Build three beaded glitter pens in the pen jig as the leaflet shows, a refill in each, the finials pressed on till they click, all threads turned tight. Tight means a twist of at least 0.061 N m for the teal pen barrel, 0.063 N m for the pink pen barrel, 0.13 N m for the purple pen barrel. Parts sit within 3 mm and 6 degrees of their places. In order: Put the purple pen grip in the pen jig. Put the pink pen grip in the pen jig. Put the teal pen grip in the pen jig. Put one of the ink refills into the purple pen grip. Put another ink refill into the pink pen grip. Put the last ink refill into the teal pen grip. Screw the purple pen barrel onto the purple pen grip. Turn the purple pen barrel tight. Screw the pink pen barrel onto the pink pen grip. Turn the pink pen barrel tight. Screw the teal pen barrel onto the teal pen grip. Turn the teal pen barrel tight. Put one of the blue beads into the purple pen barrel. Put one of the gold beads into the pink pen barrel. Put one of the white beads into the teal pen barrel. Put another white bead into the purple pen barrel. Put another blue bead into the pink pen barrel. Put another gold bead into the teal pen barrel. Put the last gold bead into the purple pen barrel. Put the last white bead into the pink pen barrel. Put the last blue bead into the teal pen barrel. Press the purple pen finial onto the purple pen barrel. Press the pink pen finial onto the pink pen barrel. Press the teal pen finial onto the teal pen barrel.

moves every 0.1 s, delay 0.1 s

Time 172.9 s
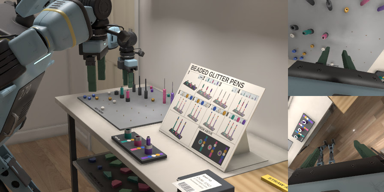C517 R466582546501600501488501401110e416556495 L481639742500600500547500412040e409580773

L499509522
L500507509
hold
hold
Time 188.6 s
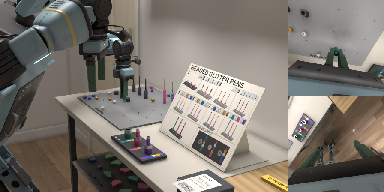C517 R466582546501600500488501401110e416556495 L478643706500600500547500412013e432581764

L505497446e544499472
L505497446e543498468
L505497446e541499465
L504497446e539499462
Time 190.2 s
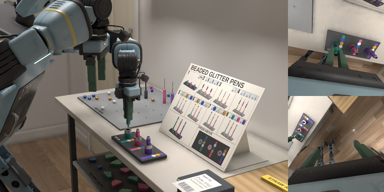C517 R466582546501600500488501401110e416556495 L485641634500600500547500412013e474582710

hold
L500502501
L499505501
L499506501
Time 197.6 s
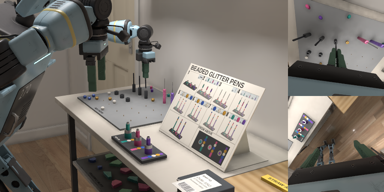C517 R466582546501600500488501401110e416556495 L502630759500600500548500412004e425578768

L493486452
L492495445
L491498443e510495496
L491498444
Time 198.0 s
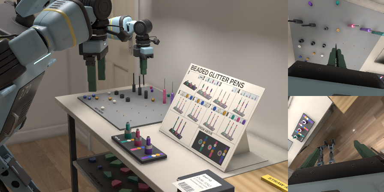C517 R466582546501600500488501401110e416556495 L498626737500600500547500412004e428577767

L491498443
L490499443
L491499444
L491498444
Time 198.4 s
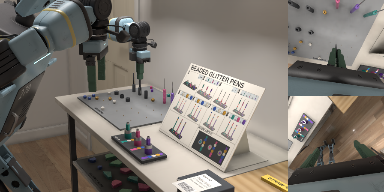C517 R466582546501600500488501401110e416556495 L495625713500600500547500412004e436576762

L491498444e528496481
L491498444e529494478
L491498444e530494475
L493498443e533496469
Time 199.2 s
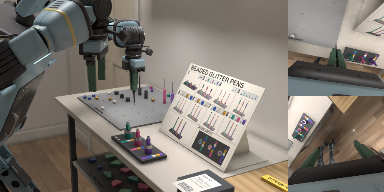C517 R466582546501600500488501401110e415556495 L490624665500600501548500412004e463572736

L504498443e526496451
L506498444e522495450
L508498444
L511498445
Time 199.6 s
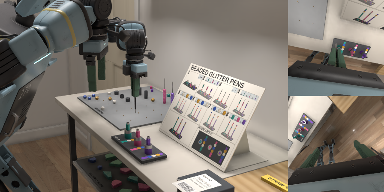C517 R466582546501600500488501401110e416556495 L492623640500600501548501412004e473571714

L513498445
L514498445
L514498445
L515498445e498496442
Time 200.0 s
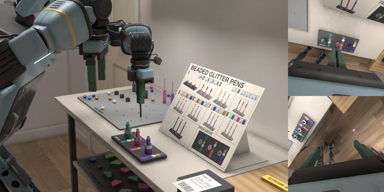C517 R466582546501600500488501401110e416556495 L498622617500600501548501412004e476571690

L514499448
L511504460
L507510475
L505508489
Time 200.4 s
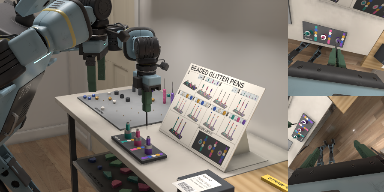C517 R466582546501600500488501401110e415556494 L502624599500600501547500412004e474571670

hold
hold
hold
L501505501500500502500
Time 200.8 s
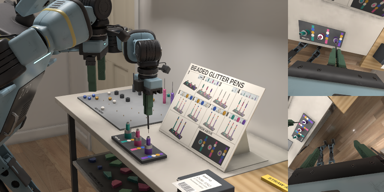C517 R466582546501600500488501401110e415556495 L503624598501600500547500412004e473572669

L501511501500500503500
L501515501
L501516500
L500515500
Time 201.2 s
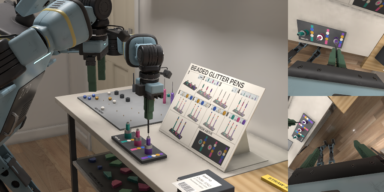C517 R466582546501600500488501401110e415556494 L504630599498600500547501412004e474575669

L499514500
L500516500
L501519500
L500520500
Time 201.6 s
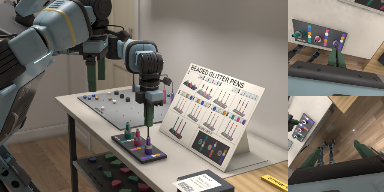C517 R466582546501600500488501401110e415556494 L503637599498600500547501412004e474580669

L500517500
L500511500
Le500498500
hold
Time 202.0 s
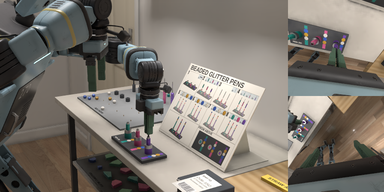C517 R466582546501600500488501401110e415556494 L503642599498600500547501412004e474582669

hold
hold
L500500500500500500513
hold
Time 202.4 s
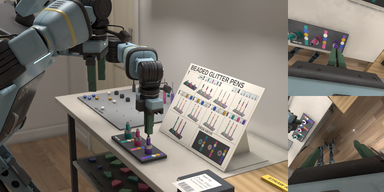C517 R466582546501600500488501401110e415556495 L503642599498600500547501412008e474581669

hold
hold
L500495500
L500484500
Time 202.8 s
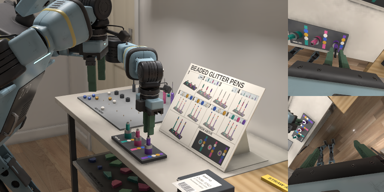C517 R466582546501600500488501401110e415556495 L503641599498600500547501412017e474581669

L499473505500500500507
L495468517
L492472531
L488484544e507490549
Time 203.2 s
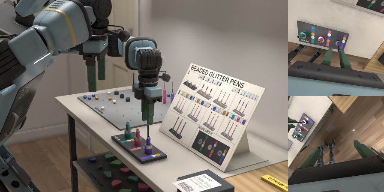C517 R466582546501600501488501401110e415556494 L501629605498600500547501412024e475575677

L486496552e504495558
L485501555e500498559
L485501555e495499559
L485501555
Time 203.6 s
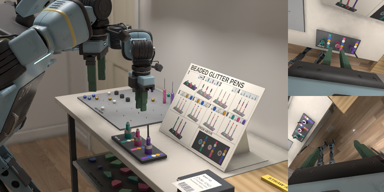C517 R466582546501600501488501401110e415556495 L495628628499600500547501412024e475573702

L486501555
L488502555500500500500
L491502556
L493501557e476498551
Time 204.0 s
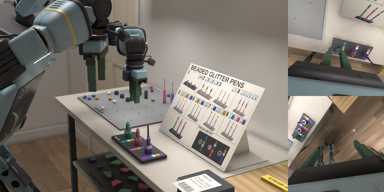C517 R466582546501600501488501401110e415556494 L490629651499600499547500412024e469575726

L494501556
L496500556
L498501556501500500500
L500501556
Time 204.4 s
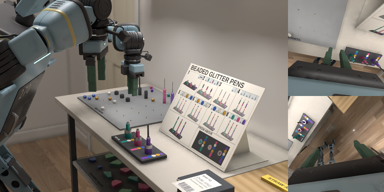C517 R466582546501600501488501401110e415556494 L488629676499600499547500412024e456575745

L502501556
L504500557
L504500557e465499527
L505501556
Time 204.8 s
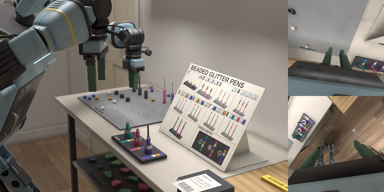C517 R466582546501600501488501401110e415556494 L489629700499600500547500412024e441576759

L505501556500500499500
L504501556
L505500556
L505501556501500500500
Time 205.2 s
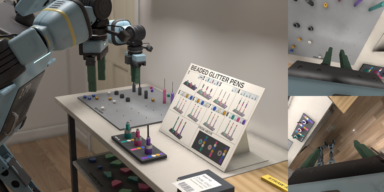C517 R466582546501600501488501401110e415556494 L491629724499600499547500412024e427578767

L504501556
L504500556
L505500556
L505501556
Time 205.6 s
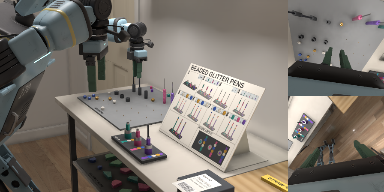C517 R466582546501600501488501401110e415556494 L493629748499600500547500412024e419578770

L505501556
L504501556
L504502550
L503507536
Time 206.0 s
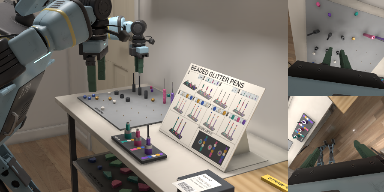C517 R466582546501600501488501401110e415556494 L494630771499600500547500412024e418579770

L502510521501500499500
L501507509
hold
hold
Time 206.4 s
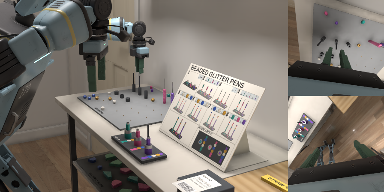C517 R466582546501600500488501401110e415556494 L495633777500600500547500412024e418579770

hold
hold
L500508498
L500516498
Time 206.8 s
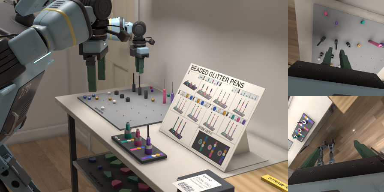C517 R466582546501600500488501401110e415556494 L495634777500600500547500412024e418579770

L500522499
L500522499
L500518499
L500513500
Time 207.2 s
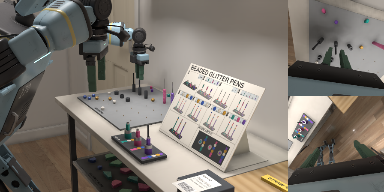C517 R466582546501600500488501401110e415556494 L495642776500600500547500412024e418581770

L500508500
hold
hold
L500500500500500500476
hold
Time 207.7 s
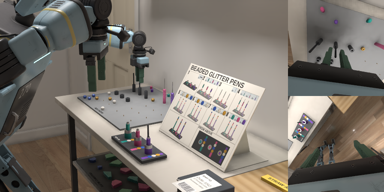C517 R466582546501600500488501401110e415556494 L495645776500600500547500412024e419581770

hold
hold
hold
hold
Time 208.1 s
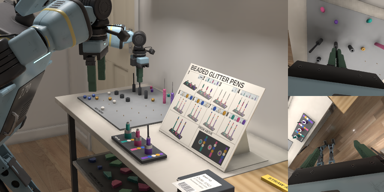C517 R466582546501600500488501401110e415556494 L495645776500600500547501412004e419581770

L500498500
L500488500
L500476499
L499464494
L499458487
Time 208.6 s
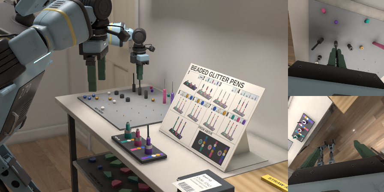C517 R466582546501600500488501401110e415556494 L495638776500600501547501412004e418580770

L498468470499501500500
L497484454
L496495446
L495498444
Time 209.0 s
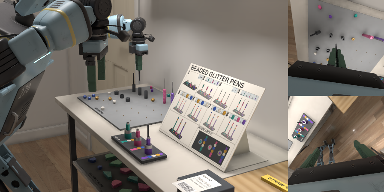C517 R466582546501600500488501401110e415556494 L494626761500600500547500412004e418579770

L495499444
L496498445e514498496
L496498445e517497494
L496497445
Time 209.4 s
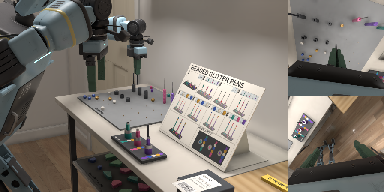C517 R466582546501600500488501401110e415556495 L492626738500600500547500412004e423578768

L495498445
L496498445
L496499445
L496498444
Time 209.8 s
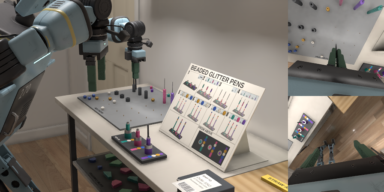C517 R466582546501600500488501401110e415556495 L490625714500600500547500412004e434578763

L495498444e533497478
L495498445e532496477
L496498445e534497472
L496498445e534499469
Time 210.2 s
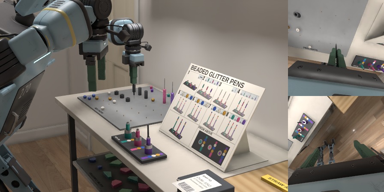C517 R466582546501600500488501401110e415556494 L488624690500600500547500412004e449577753

L497498445e534498464
L498498445e533498460
L500498445e531497457
L502498445
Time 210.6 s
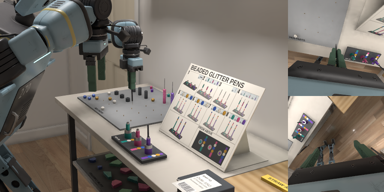C517 R466582546501600500488501401110e415556494 L487623667500600501547501412004e463576736

L504498445
L506498445
L508497445499500500500
L509498445e515495447
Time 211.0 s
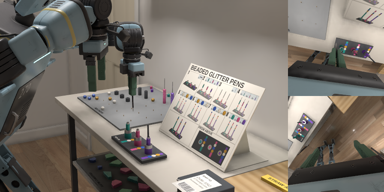C517 R466582546501600500488501401110e415556494 L489622643500600501547501412004e473576714

L509498446e511495447
L509499449e507496449
L507504461
L505510475
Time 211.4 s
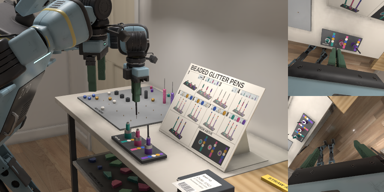C517 R466582546501600500488501401110e415556494 L493622621500600500547500412004e476574694

L502508489
hold
hold
hold
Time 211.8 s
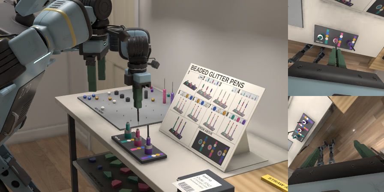C517 R466582546501600500488501401110e415556494 L494624616500600500547500412004e476576691

L500506500500500501500
L499512500500500502500
L499516500500500502500
L500516500
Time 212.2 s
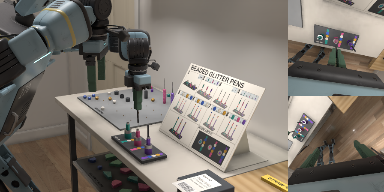C517 R466582546501600500488501401110e415556494 L494627616498600500547501412004e476578691

L500515500
L500514500
L500516500
L500519500
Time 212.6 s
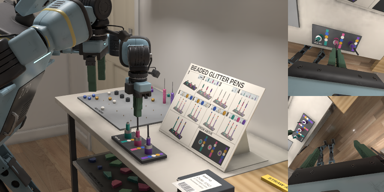C517 R466582546501600500488501401110e415556494 L494634616498600500547501412004e476582691

L500520500
L500517500
L500510500
hold
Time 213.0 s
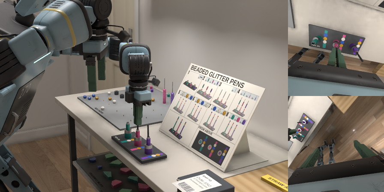C517 R466582546501600500488501401110e415556494 L494641616498600500547501412004e476586691

hold
hold
L500500500500500500513
hold
hold
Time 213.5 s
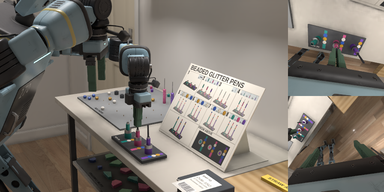C517 R466582546501600500488501401110e415556494 L494642616498600500547501412012e476586691

hold
L500493500e501493499
L500482500e501487500
L499472506500500500507e500484508
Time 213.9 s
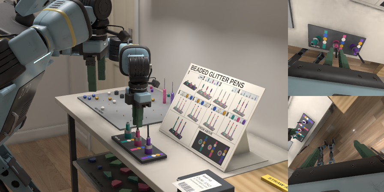C517 R466582546501600500488501401110e415556494 L494640616498600500547501412017e476583691

L497467518e500483517
L495473533e498487532
L492487545e495495545
L491497552e491499552
